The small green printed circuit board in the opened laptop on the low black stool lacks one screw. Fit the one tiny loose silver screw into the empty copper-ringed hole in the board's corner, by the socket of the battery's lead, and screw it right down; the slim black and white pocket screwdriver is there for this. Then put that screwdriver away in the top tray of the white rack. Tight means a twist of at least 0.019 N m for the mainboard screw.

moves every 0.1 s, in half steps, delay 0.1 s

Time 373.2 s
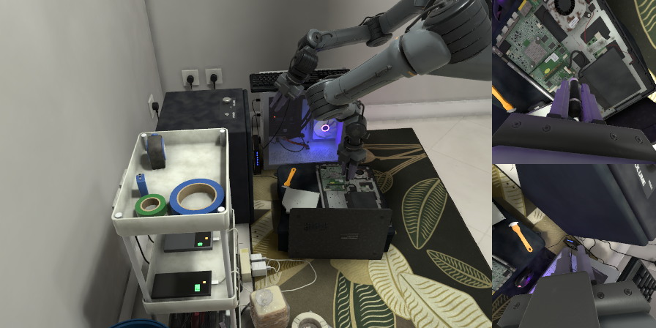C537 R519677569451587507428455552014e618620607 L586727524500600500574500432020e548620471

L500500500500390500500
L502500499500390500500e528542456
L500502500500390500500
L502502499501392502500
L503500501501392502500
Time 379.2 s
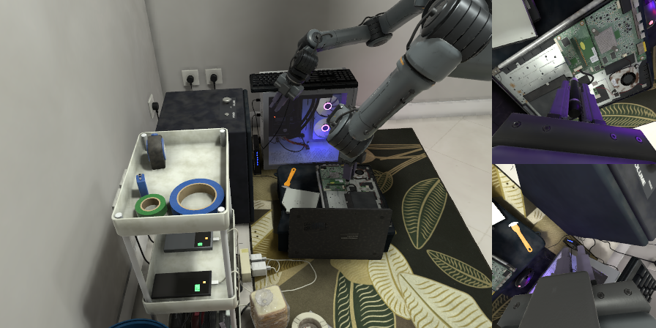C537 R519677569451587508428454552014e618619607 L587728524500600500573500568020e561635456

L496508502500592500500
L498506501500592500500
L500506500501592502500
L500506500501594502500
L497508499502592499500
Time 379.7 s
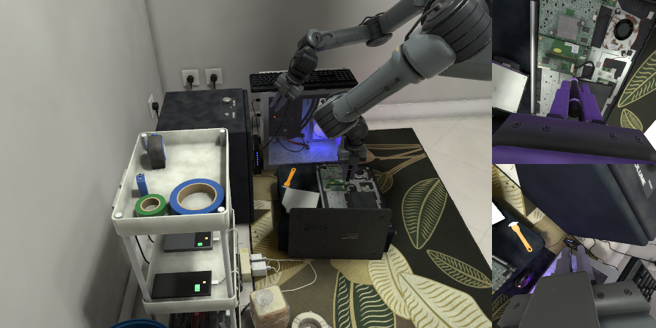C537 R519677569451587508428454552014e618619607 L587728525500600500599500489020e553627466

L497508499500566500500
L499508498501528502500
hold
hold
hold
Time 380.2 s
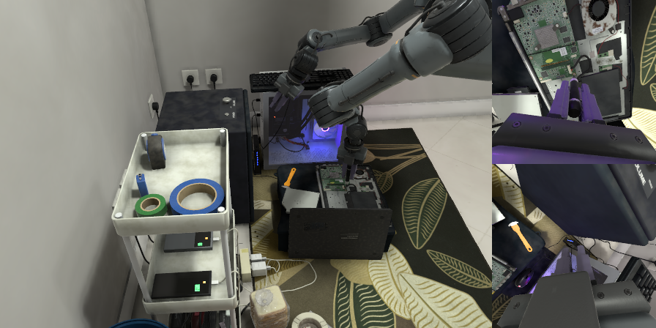C537 R519677569451587507428455552014e618619607 L587728525500600500588500452020e549621471

L499506498
R500494500 L499502498
R500484500e500484500 L499490498e504486498
R500470500e500468500 L499474498e504470500
R500460500e500458500 L499460503e502460499
R500454500e498458501 L499452503e497458499
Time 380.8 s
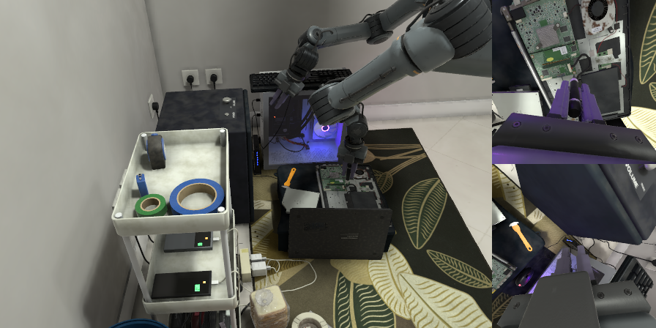C537 R519672569451587507428455552014e617614607 L587724524500600500588500452020e550616470

R498450501e497458499 L500448500e496456500
R500454500e499460498 L500454500e498456501
R500460500e500460500 L500460500e500458500
R500460500e500458500 L502460499e500460500
R500460500e500458500 L502460499e500460500
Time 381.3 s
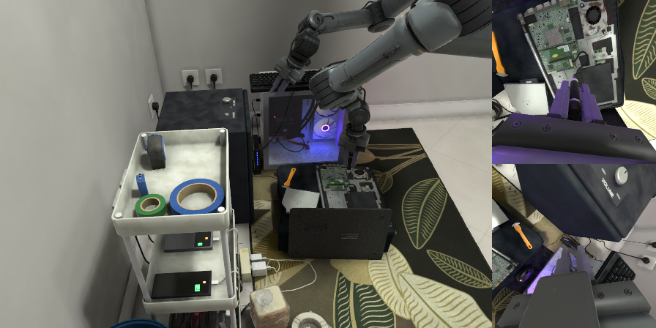C537 R519659569451587507428455552014e617602607 L586711524500600500588500452020e549604470

R500460500e500458500 L501460502e500460500
R500462500e500460500 L500462500e503460501
R500460500e500458500 L500460500e500458500
R500460500e500460500 L500460500e500460500
R500460500e500460500 L500460500e500460500
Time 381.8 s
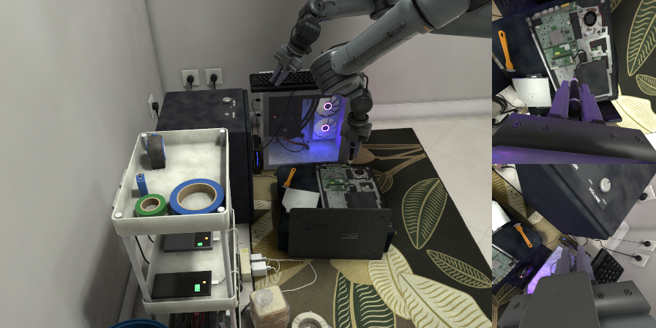C537 R519649569451587508428455552014e617593607 L587701524500600500588500453020e549595470

R500460500e500460500 L500460500e500460500
R500462500e500460500 L500462500e500460500
R500464500e502462499 L500464500e502462499
R500470500e503460501 L500470500e504464500
R500482500e503470501 L500482500e505474502
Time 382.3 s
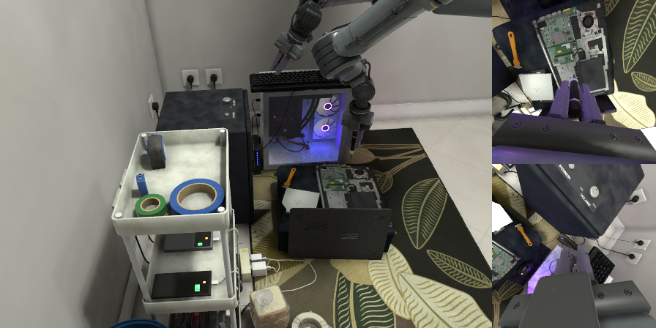C537 R519637569451587507428454552014e617580607 L587690524500600500588500453020e549582470

hold
hold
hold
hold
L498498501
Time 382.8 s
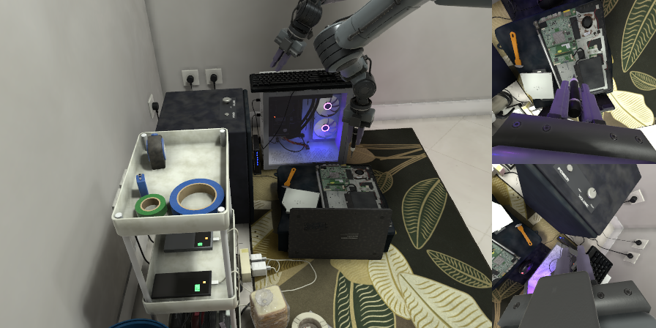C537 R519636569451587507428455552014e618579607 L587688524500600500588500453020e550581470

L492492497500498500500
L475476485503490501500
L456458467506480504500
L436444452508472507500
L422432446510468507500
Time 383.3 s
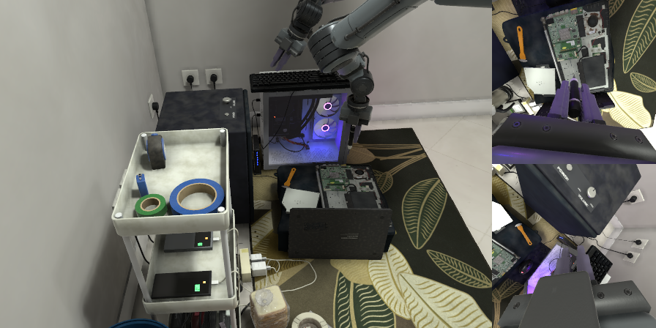C537 R519636569451587508428454552014e618579607 L582683521498600503591503460020e544579464

L419428445510466507500
L421426444510466508500
L422426446510466508500
L419426445510464507500
L419426443510464507500
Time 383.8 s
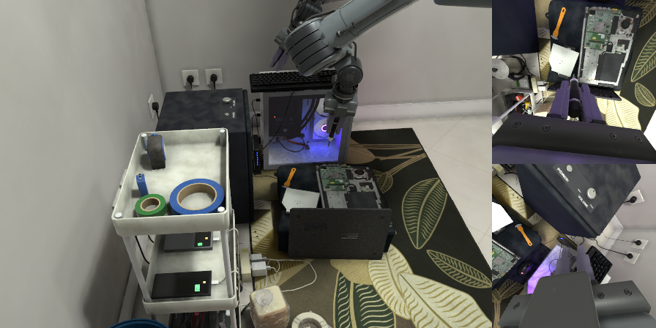C537 R519636569451587507428455552014e618579607 L558662505488599511599513494020e527566434

L419426443510464508500
L419426443510466508500
L419426445511466506500
L419426445513466505500
L419428443515466504500
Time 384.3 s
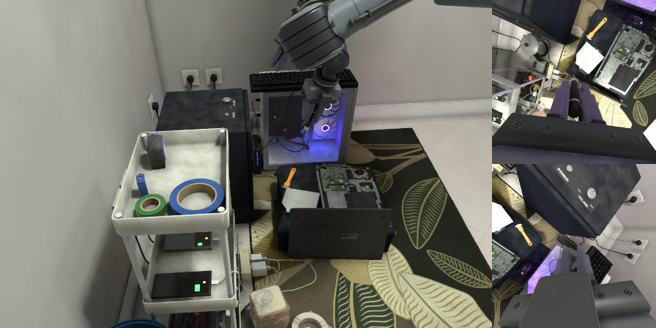C537 R519636569451587507428455552014e618579607 L538643491479596516595517525020e525554414

L420426442517466503500
L421426444517468503500
L419426445517468503500
L419424447517468503500
L419424445519468502500
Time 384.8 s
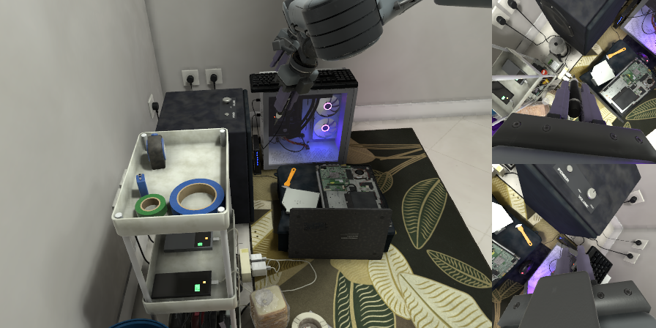C537 R519636569451587507428455552014e618579607 L514620474469592523580513559020e534536384

L421426444519468502500
L420428442518466505500
L420432436518466505500
L418440427516464506500
L419450420512460508500
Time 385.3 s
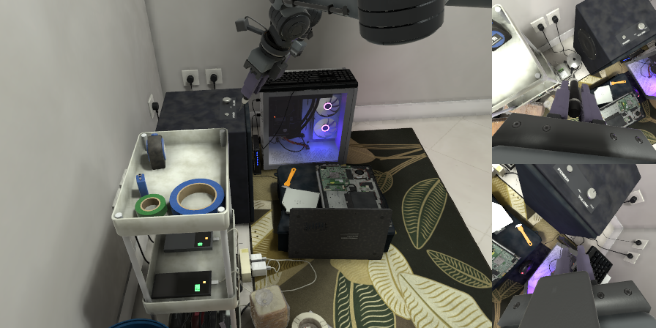C537 R519636569451587507428455552014e618579607 L494602459459587526560504580020e545528372

L420462411509456509500
L423474405508454512500
L431486402504454514500
L439494405501458511500
L449498418500464509500
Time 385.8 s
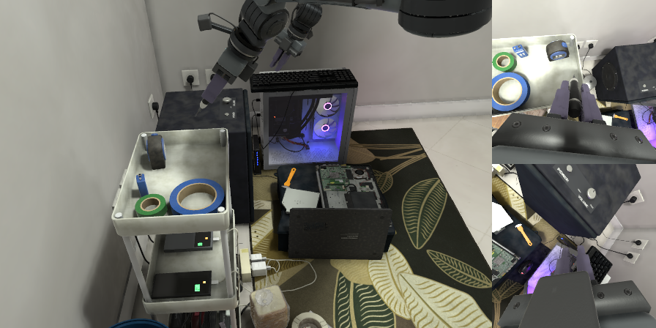C537 R519636569451587507428455552014e618579607 L471593432441580511518500598020e555524364

L462500436500470509500
L471500452501478506500
L481500467500486504500
L491500484499492503500
hold
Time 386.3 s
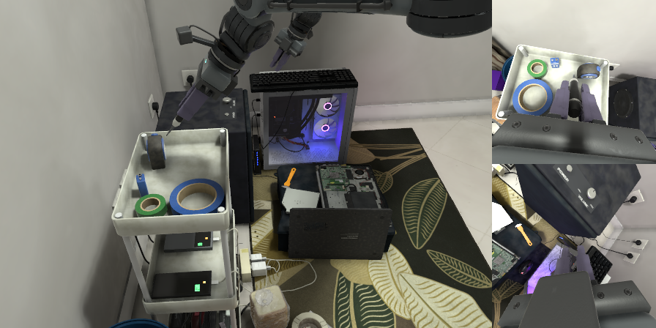C537 R519636569451587507428455552014e617579607 L462593418436577499498500600020e555524364

hold
L494518501500500500508
L486538502
L479548503
L479550503e481508511
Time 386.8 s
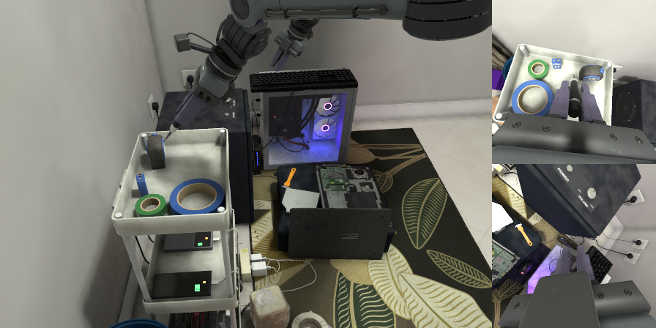C537 R519636569451587507428455552014e617579607 L460598418436577497496500600021e553526366

L479550503
L478548501500502500508
L480550500
L483546501
L490538502
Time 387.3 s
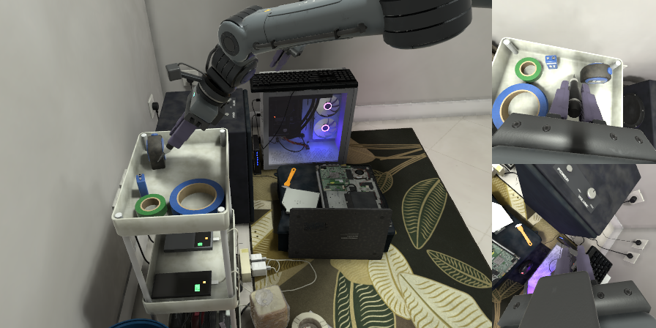C537 R519636569451587508428454552014e617579607 L454612419436577498497500600021e547530370

L496532500
L500528500501500497500
L506524499501500493500
L509516500500500491500
L511514499499500489500
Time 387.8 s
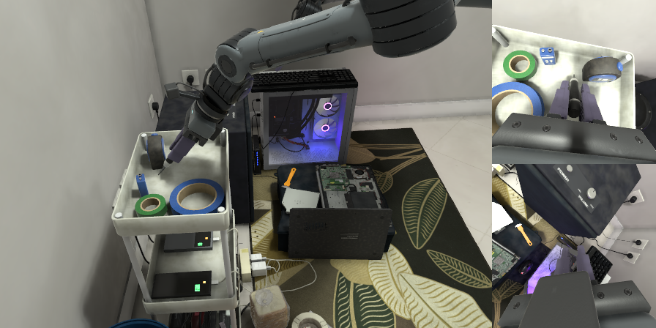C537 R519636569451587507428455552014e617579607 L453620419438578498497500600021e546532371

L513514499501500488500
L512514501501498488500
L511514504499498489500
L510514502499500489500
L511514499501500488500
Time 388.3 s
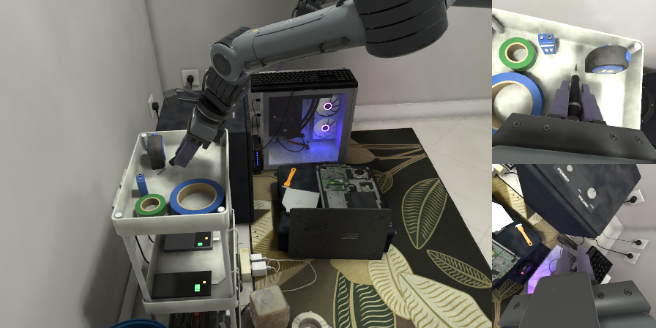C537 R519636569451587508428455552014e617579607 L457624419446584498496500600021e544533373

L509514500500500487500
L509516500499500489500
L510518502499500489500
L512520501500500487500
L511522499501502484508
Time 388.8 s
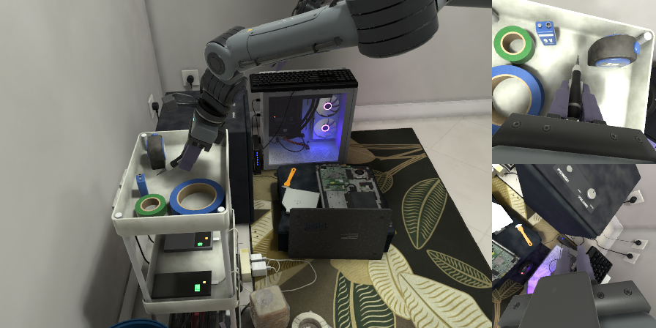C537 R519636569451587507428454552014e617579607 L459626419452588498496500600022e542534375

L506520499500500487508
L504514500499500489500
hold
hold
L500502500
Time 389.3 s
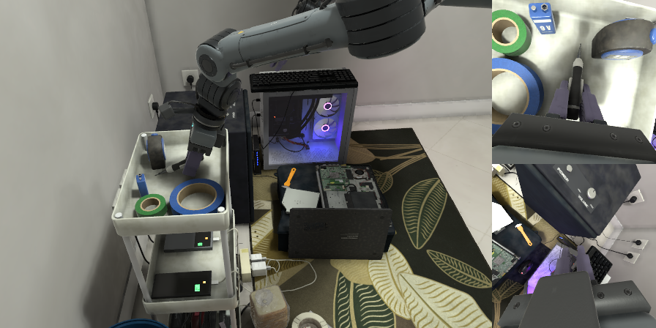C537 R519636569451587508428454552014e617579607 L460630419461592498496500600022e540535377

hold
hold
hold
L500500500500500500510
hold
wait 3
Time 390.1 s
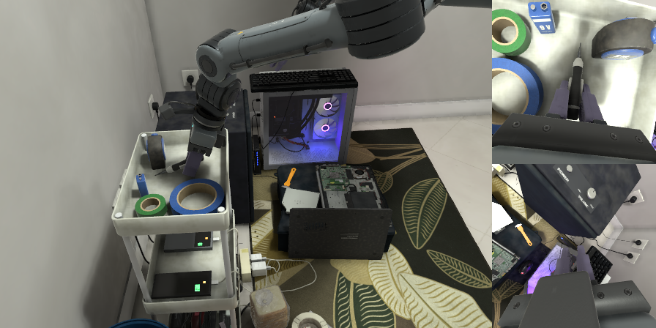C537 R519636569451587507428455552014e617579607 L460631419461592498496500600031e540535377

hold
L500490500
L503472501
L506454499
L513438499
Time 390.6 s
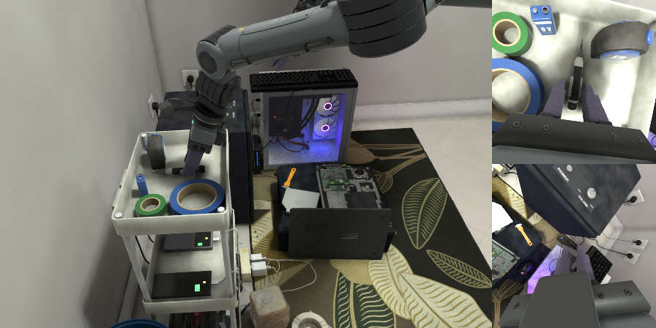C537 R519636569451587507428455552014e617579607 L461626419461592498496500600032e541533376

L522428499501500502500
L532422503501500506500
L543422502500500509500
L552424503500500509500
L552432503500500509500
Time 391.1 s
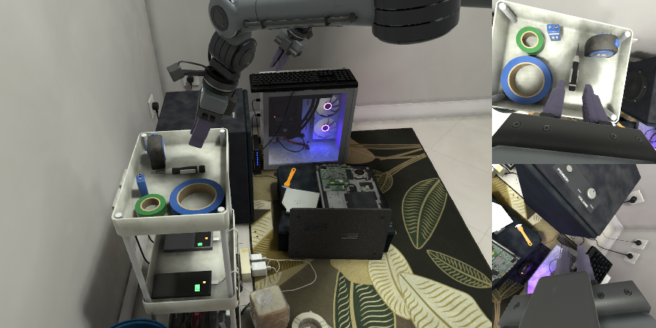C537 R519636569451587507428455552014e617579607 L469606419456590499496500600032e551526367

L543444502500500509500
L531456501499500507500
L522468501
L514480502501500502500
L505492502
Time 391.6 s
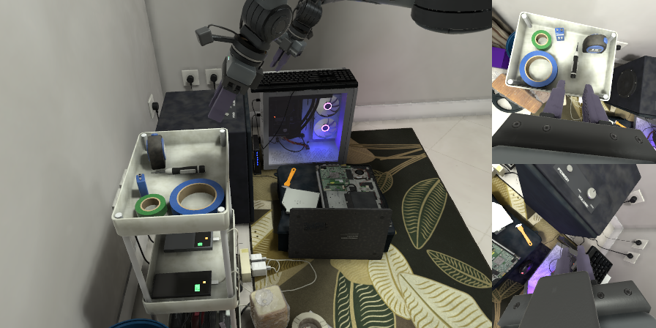C537 R519636569451587507428455552014e617579607 L479593420450587498497500600032e557522363

hold
hold
L500500500
hold
hold
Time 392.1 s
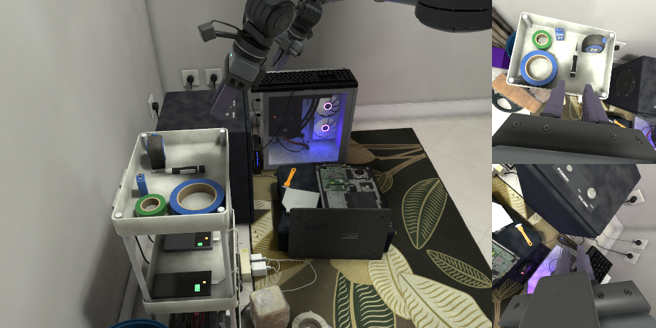C537 R519636569451587507428455552014e617579607 L479593420450587499497500600032e558522363

hold
hold
hold
hold
hold
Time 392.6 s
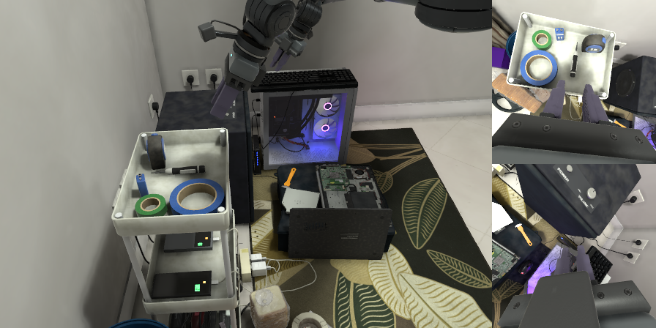C537 R519636569451587507428455552014e617579607 L479592420450587499497500600032e558522363

done
